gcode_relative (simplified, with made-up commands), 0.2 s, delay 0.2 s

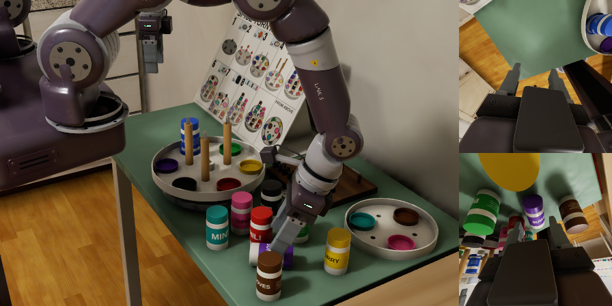R 313 -382 69, -29 28 -92, -68 -73 -1, 55. L 411 196 201, 1 0 -100, -67 -74 0, 60. Base. Camera -275 -1000 704, 53 69 -48, 79 -61 0

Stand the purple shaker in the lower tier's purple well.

T1 G91 G1 X0.3 Y-0.2 Z-0.9
